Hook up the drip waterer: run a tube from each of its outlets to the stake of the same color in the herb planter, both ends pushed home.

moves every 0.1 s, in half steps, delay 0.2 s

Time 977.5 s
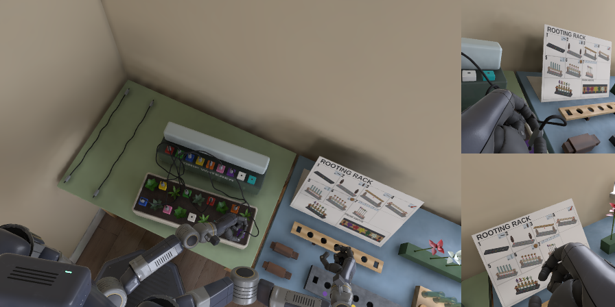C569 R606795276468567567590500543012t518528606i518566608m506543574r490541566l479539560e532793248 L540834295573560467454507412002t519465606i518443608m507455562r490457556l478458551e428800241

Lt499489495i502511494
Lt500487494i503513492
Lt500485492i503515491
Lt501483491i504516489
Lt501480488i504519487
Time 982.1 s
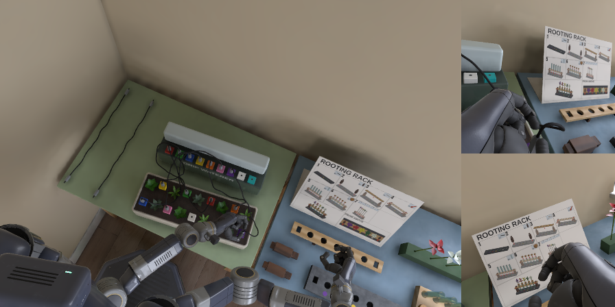C569 R606795276468567567590500544012t518528606i518566608m506543574r490541566l479539560e532793248 L539831295573560467454507412007t520468606i519438608m507455564r490457556l478458551e428799240

L496498500m500501505r500499503l500500502
Lt499496500i500504500m500501504r500500504l500500503
Lt500495500i501505500
Li501505500
L498498500i501505500
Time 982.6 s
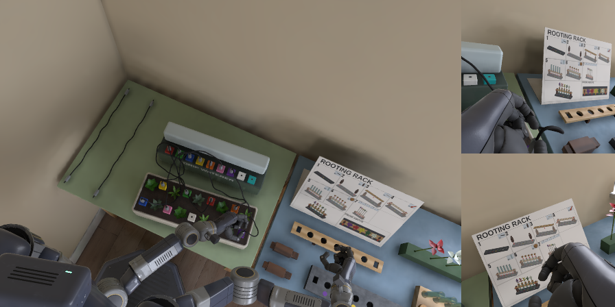C569 R606795276468567567590500544012t518528606i518566608m506543574r490541566l479539560e532793248 L539831296573560467454507412006t517468606i518438608m507457573r490459564l478460558e429798240

Lt500499500i500505500
Lt500499500i500505500
Lt500498500i501505500
Lt500497500i501505499
Lt500496499i501505498
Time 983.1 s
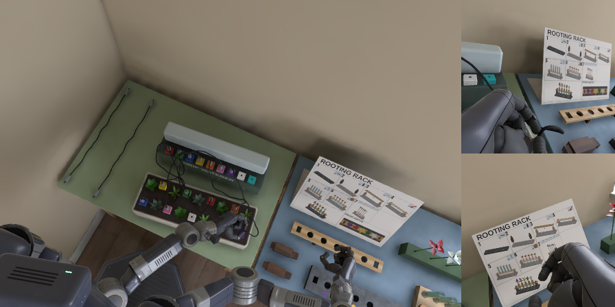C569 R606795276468567567590500544012t518528606i518566608m506543574r490541566l479539560e532793248 L540831296573560467454507412000t518464607i519446608m507457574r490460566l478460559e429798240

Lt500495499i501505498
Lt500494497i501506496
Lt502483489i503516488m500500498r500500498l501500498
Lt504474480i505524478m500500497r500500497
Lt505471476i507526475m500500497l501500497
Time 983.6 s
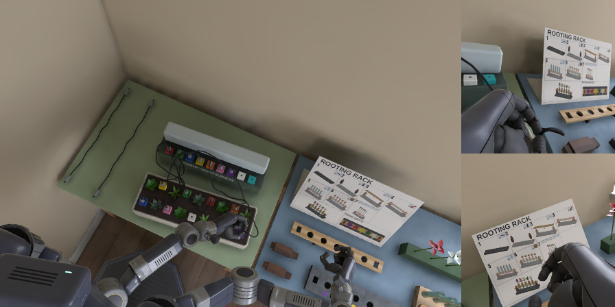C569 R606795276468567567590500544012t518528606i518566608m506543574r490541566l479539560e532793248 L539831296573560467454507412000t518463607i520448609m507457574r490460566l478460559e429798240

Lm500500497r500500497
Lm500500497r500500497l500500498
Lm500500497l500500498
Lm500500497r500500497l500500498
L496500500m500500497l500499498
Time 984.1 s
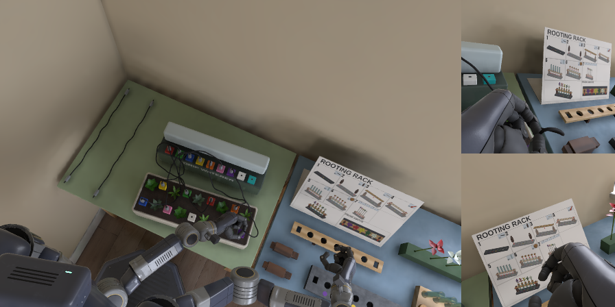C569 R606795276468567567590500544012t518528606i518566608m506543574r490541566l479539560e532793248 L540831295573560467454507412000t518461606i519449608m507456568r490460561l479460555e429798240

L496502500m500500497r500499497l500499498
L494506499m500500497l500499498
L494512499500490500500r500499498l500499498
L492518497500482500500m500499498r500499498l500499498
L494526496500496500500
L496532498500516502500t504473478i507526476r499499499
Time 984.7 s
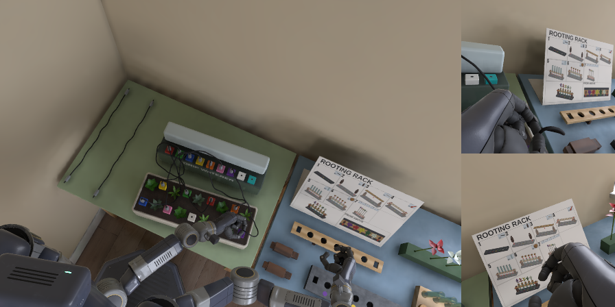C569 R606795276468567567590500544012t518528606i518566608m506543574r490541566l479539560e532793248 L539831296574560469457507410000t518461606i519449608m507456564r490459558l478459552e429798239

L496536500500526504500r499498499
L494538497500526504500
L492538497500508504500i506526478
L492536499499488506500t503474480
L492532497500476504500
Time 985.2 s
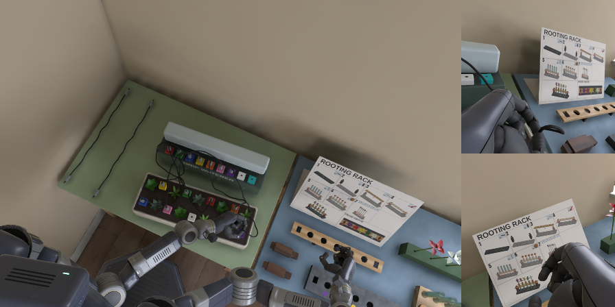C569 R606795275468567567590500544012t518528606i518566608m506543574r490541566l479539560e532793248 L539832296572558463449509415000t519460605i519448606m507455563r490457556l478458551e427803245

L492526497500478504500
L494524499500496504500
L498520504500514504500
L496520504500516502500
hold
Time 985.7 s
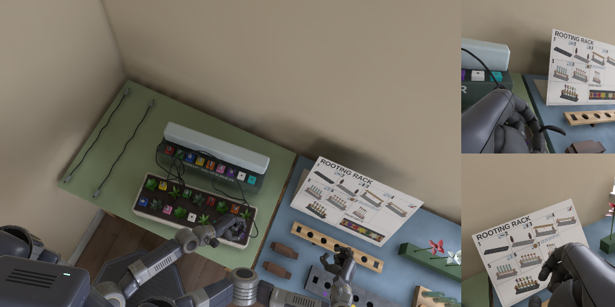C569 R606795275468567567590500543012t518528606i518566608m506543574r490541566l479539560e533793248 L539833295576559472460508409000t519460605i520448607m507455563r490457556l478458551e428799239

hold
hold
Rt500499500 L496514502t503476482i505523481m500500501r500500501l500500501
L496508504t501488493i502510492m500501505r500500503l501502502
L496502502t499504500i499492499m499499507r500502507l500501504
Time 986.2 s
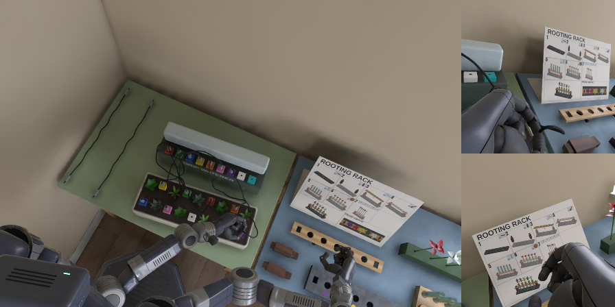C569 R606795275468567567590500544012t518528606i518566608m506543574r490541566l479539560e533793248 L539833295574559467454508412000t519460605i520448607m507455563r490457556l478458551e427802242

L494498503t498512502i498485501m499501510r500502508l500502505
L483496507t499514502i498484501m500502505l500501504
L473490510t498513502i498489501m500501504r500501503
L463480513500500500500t499505500i499497500r500500502l501500502
L454470516t500499499i500501500
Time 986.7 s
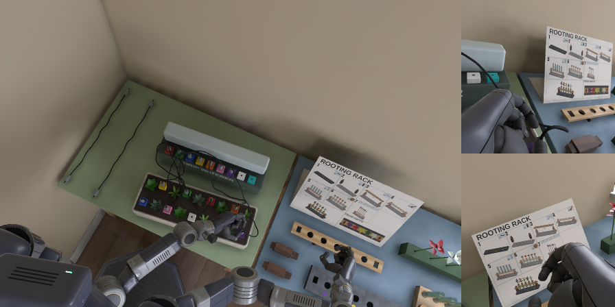C569 R607795276468567567590500544012t518527606i518566608m506543574r490541566l479539560e532793248 L537832297573560467454507412011t518472607i518434608m506457573r490459564l478461557e426802242

L446458519r500500501l501500502
L440446525t500498500
L433436528
L423434530500498504500l500500501e499496492
L413444529497492512500e504486482
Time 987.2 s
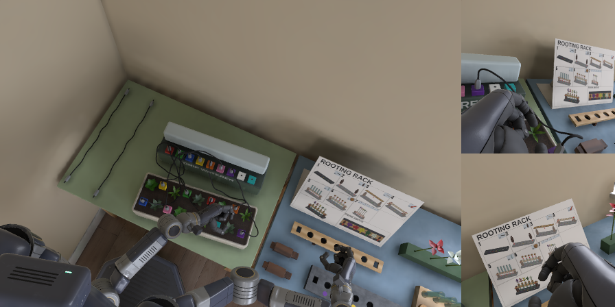C569 R606795276468567567590500544012t518527606i518566608m506543574r490541566l479539560e533793248 L523821302573560467454507412013t517473606i518434607m506457574r490460566l479461559e421806239

L405456528496486520500e510480481
L401464526496484524500e513476483
L399468525496482526500
L399472527496482528500
R496498502 L397476527495482530500
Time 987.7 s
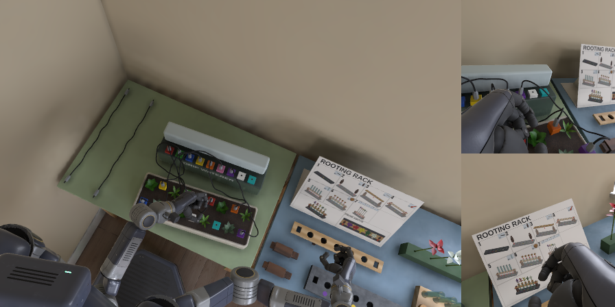C569 R606795276468567567590500544012t518527606i518566608m506543574r490541566l479539560e533793248 L499808310567570473463499407012t517472607i518434607m506457574r490460566l479461560e422803235

R485498507 L397478527496482528500
R473498516500502500500 L397480529496480528500e531474513
R458498524 L397484529495480530500e534474519
R447496532498502498500 L397488529495482530500e534480529
R436496541498504498500 L395496529496482528500e527488534
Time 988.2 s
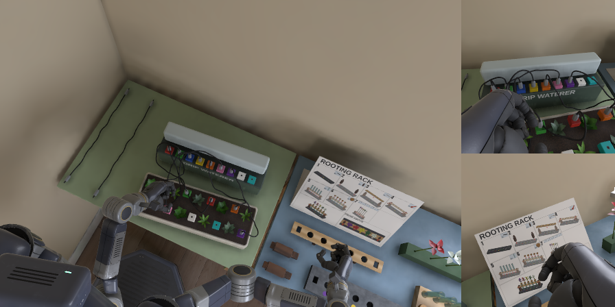C569 R603795278468567567590500543012t518527606i518566608m506543574r490541566l479539560e531795250 L471803318551584481483488402012t517473607i518434607m506457574r490460566l479461560e427797236

R426496548500504500500 L395502529496480528500e523492538
R415496553500504500500 L397506529496480528500e520498542
R411496557500504500500 L397510529496482528500e518500546
R411496559498504500500 L399518529496482528500
R411496559 L401526528496482528500
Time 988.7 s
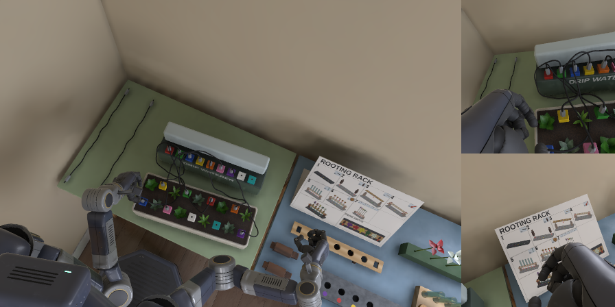C569 R581794293472568568592499538012t518527606i518566608m506543574r490541566l479539560e512808260 L439804327529594484507482402012t517473607i518434607m506457574r490460566l479461560e435795247

R409496558500502500500 L401530528496482528500
R409496556500504500500 L403534528496482528500
R409498558500504500500 L403538526496482526500e487526535
R409496558500504500500 L405542526496482526500e483526531
R409496558498504500500 L407546526498482524500e476532528
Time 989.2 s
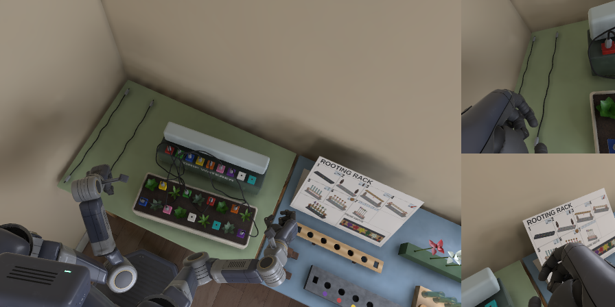C569 R560794307475569568594499535012t518527606i518566608m506543574r490541566l479539560e497815262 L415811334509598483526481405012t517473607i518434607m506457574r490460566l479461560e434800257

R411496559498504500500 L409552526498482524500
R411498559500504500500 L412554525496484524500
R409496558500504500500 L412554525496484524500
R409496558498504500500 L414556525498484524500
R411496557498504500500 L416558525498484524500
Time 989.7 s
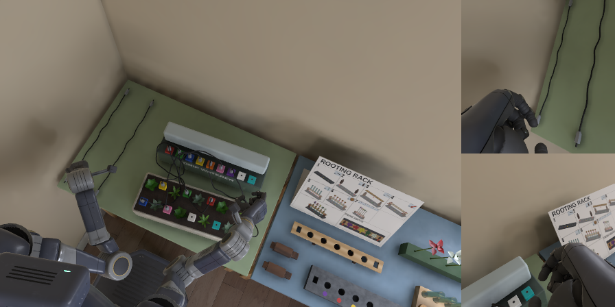C569 R535794324478569569595499531012t518527606i518566608m506543574r490541566l479539560e481821258 L389825341490597479545485412012t517473607i518434607m506457574r490460566l479461560e427808265

R411498557500504500500e461500505 L416560525498484524500e466526517
R411498557500504500500e463496509 L418560523498484522500
R417496553498504500500 L424558520498486520500
R426496548498504500500 L434554518498488518500
R434498543500504500500 L451550514499490514500
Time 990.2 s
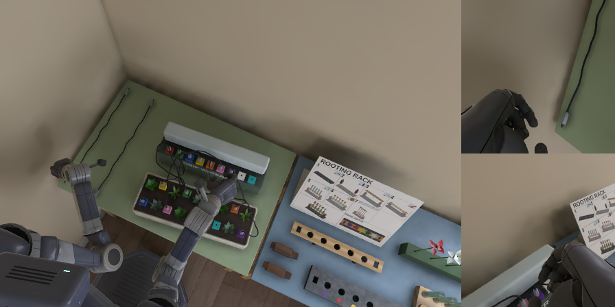C569 R511793340481570569596500527012t518527606i518566608m506543574r490541566l479539560e471822258 L366841348473592473560494420012t517473607i518434607m506457574r490460566l479461560e418816270

R445498535 L465548509499494510500
R456498526500502500500 L482544502
R466498519 L494538499502498502500
R481498510 L500522498
hold
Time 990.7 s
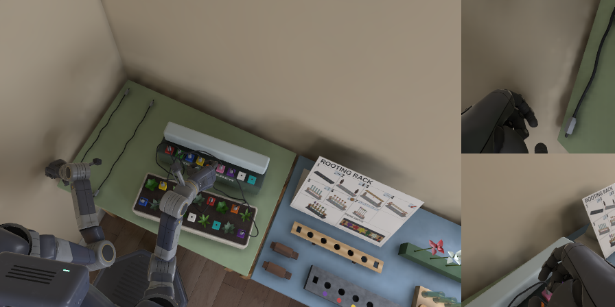C569 R496792350484571569597499524012t518527606i518566608m506543574r490541566l479539560e466820262 L355855351466589470566499425012t517473607i518434607m506457574r490460566l479461560e411820272

L502498498
hold
hold
hold
R500500496
L502498496
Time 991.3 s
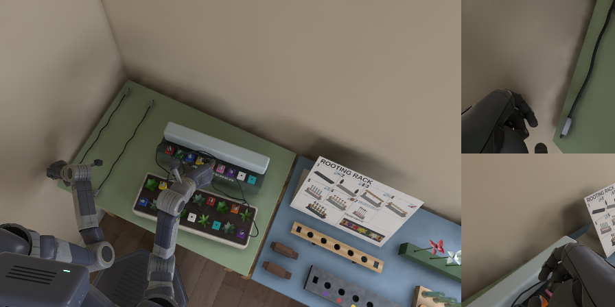C569 R494792351483571569597500524012t518527606i518566608m506543574r490541566l479539560e465819263 L355857351466589470566500425012t517473607i518434607m506457574r490460566l479461560e410821271

hold
R500500498
hold
R500500498
L500502500498498502500
L500504500496494504500
L502506502494490503500
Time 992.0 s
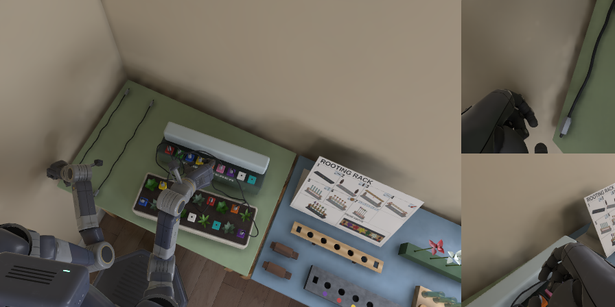C569 R494793351483571569597500524012t518527606i518566608m506543574r490541566l479539560e465819262 L356857351466589470566500425012t517473607i518434607m506457574r490460566l479461560e410821271

L502510502494488505500
L502512504491484509500
L502514504489482509500
L501516506487480511500
L501516506487478511500
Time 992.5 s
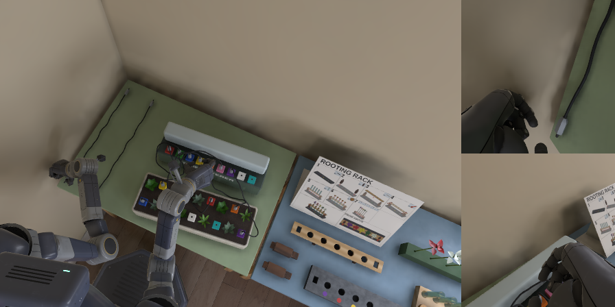C569 R494793351483571569597500524012t518527606i518566608m506543574r490541566l479539560e465819262 L356859352465585459575499433012t517473607i518434607m506457574r490460566l479461560e413819277

L501514506489480509500
L502512504489482509500
L502516502491486507500
L502526500496492504500
L500530500498496502500
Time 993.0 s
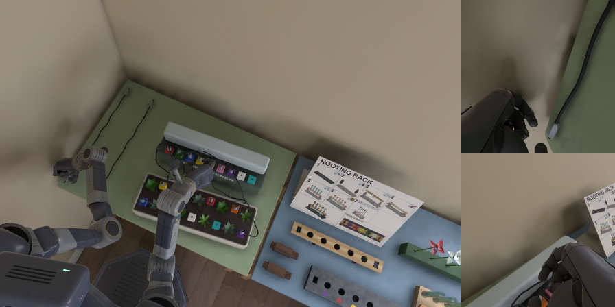C569 R494793351483571569597500524012t518527606i518566608m506543574r490541566l479539560e465819262 L357864353467575443586499449012t517473607i518434607m506457574r490460566l479461560e415814293

L500526498
L500518498494500497500
L502510496487500493500
L504504496487500491500
L502504496493500493500e505490516
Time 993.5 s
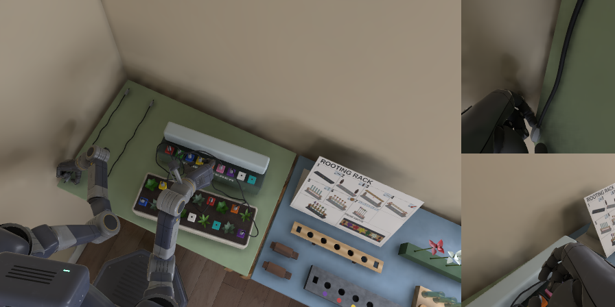C569 R494793351483571569597500524012t518527606i518566608m506543574r490541566l479539560e465819262 L357870353468573439587497451012t517473607i517434607m506457574r490460566l479461560e413814295

Li500501501
hold
hold
Lt501495500i501505501
L502504496
hold
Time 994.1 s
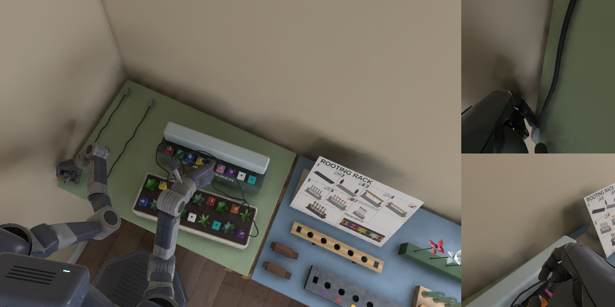C569 R494793351483571569597500524012t518527606i518566608m506543574r490541566l479539560e465819262 L357869353471571436587492451012t517472607i517433607m506457574r490460566l479461560e414812299

Lt500498500i501505500
Li501505500
Lt500499500i501505500
Lt500498499i501505500
Lt500497500i500505500
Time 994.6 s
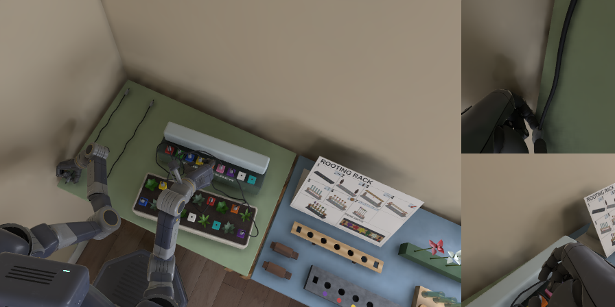C569 R494793351483571569597500524012t518527606i518566608m506543574r490541566l479539560e465819262 L357869353471571436587492452005t518467607i518438608m506457574r490460566l479461560e414812299

Lt500501500i500501500
Lt501491494i502510494m500500499r500500499l500500499
Lt503480487i505519487m500500497r500500497l501500497
Lt504473480i506525481
L502500496t504473481m500500497r500500497
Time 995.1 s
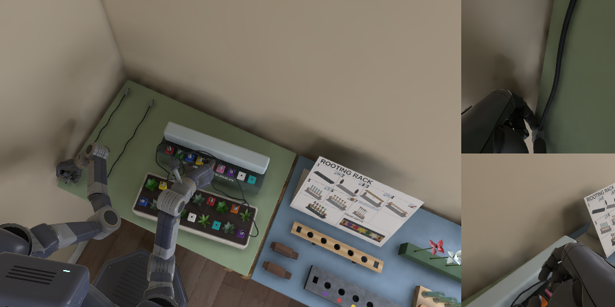C569 R494793351483571569597500524012t518527606i518566608m506543574r490541566l479539560e465819262 L357869353471571436587492452003t518466606i518440607m506457573r490460566l478461559e414812299

L500494496t504473480i506525482m500500497r500500497l501500498
L500492496m500500497l501500498
Lt502476483i505522484m500500497r500500497l500500498
Lt500480487i504519488m500500497r500500497l500500498
Lt499484490i503515491m500500497l500500498
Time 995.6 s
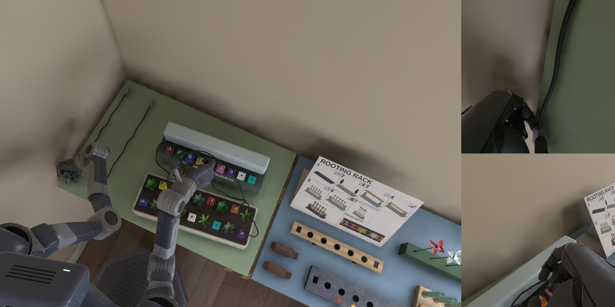C569 R494793351483571569597500524012t518527606i518566608m506543574r490541566l479539560e465819262 L357869353471571436587491451001t520465607i518442607m506457568r490460561l479461555e414812298

Lt499487492i503512493m500500497r500499497l500499498
Lm500500497l500499498
hold
L504506500498502498500t502485491i496513492m500499498r500499498l500499499
Lt504483490i495514491l500499499
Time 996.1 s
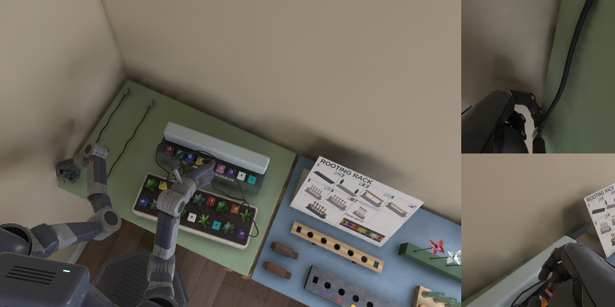C569 R494792351483571569597500524012t518527606i518566608m506543574r490541566l479539560e465819262 L357867352471571436587493452000t516464605i526444607m506457564r490459557l479460552e414812298

L502508498t506480488i497517488m500499500r500499499
Lt506483490i500518487m500499499r500499499l500499499
Lt505489494i501513491
Lt504490495i502512492r499499499
Rt499497500i499503500 L500494498t503491496i500511493r499499500
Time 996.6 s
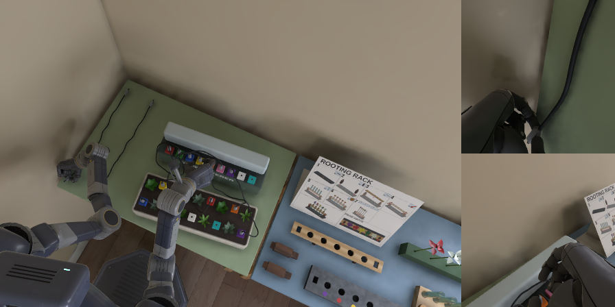C569 R494793351483571569597500524012t518527606i518566608m506543574r490541566l479539560e465819262 L357869353471570435587491451000t516463605i520442608m506455562r490458556l478458551e414812298

L502486500t503490495i498512493m500500501
L502470500t503489495
Rt500499500i500501500 L502452500502500498500t503493497i501508495
L508448503504500494500
L519466508509500485500i501507496
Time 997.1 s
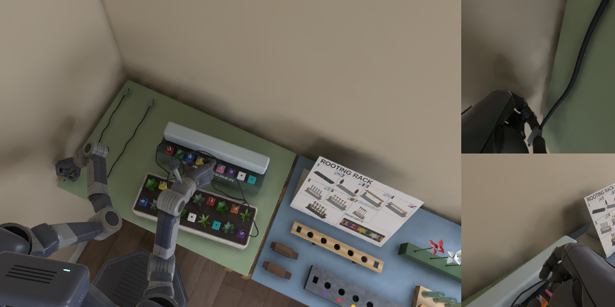C569 R494793351483571569597500524017t517524606i517569608m506543574r490541566l479539560e465819262 L357864353471571435587491451001t518464605i519442608m506455562r490457556l478458550e415811298

L527486514514502475500t501493498e521480508
L532498521517502469500
L536500523517502469500t500494497
L538496525521504470500
L538492527523504470500
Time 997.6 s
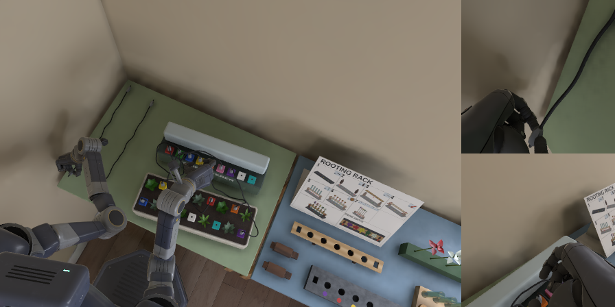C569 R494793351483571569597500524017t517524606i517569608m506543574r490541566l479539560e465819262 L364858357486582445583480449001t520465606i518442608m506455563r490457556l478458550e420807298

L540486530523506470500
L539482531523506470500
L541478534524506472500e520478506
L539474531524506474500e520478504
L539464533526508474500
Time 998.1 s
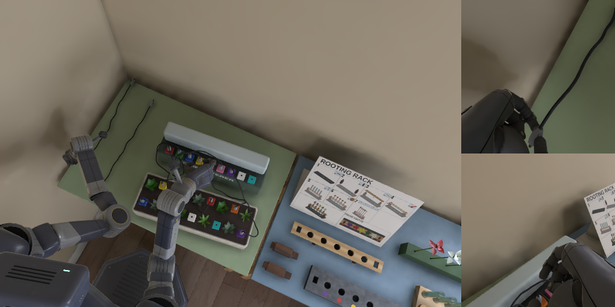C569 R494793351483571569597500524017t517524606i517569608m506543574r490541566l479539560e465819262 L376856367508593463573469439002t519465606i518442607m506455563r490457556l478458550e425803299

L539460533528510474500
L539458533528510476500
L537454531528508476500
L535448531528508476500
L534442527530510478500
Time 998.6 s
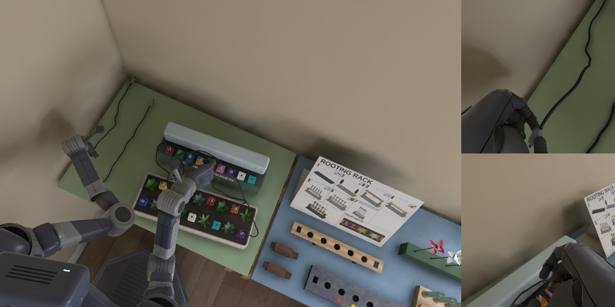C569 R494793351483571569597500524017t517524606i517569608m506543574r490541566l479539560e465819262 L388846377528595485560471426002t519465606i518442607m506455563r490457556l478458550e429798299

L534438525532510481500e514482499
L532436525532510481500t500494498
L530432523530510480500
L529428519532510481500
L527424514532510481500
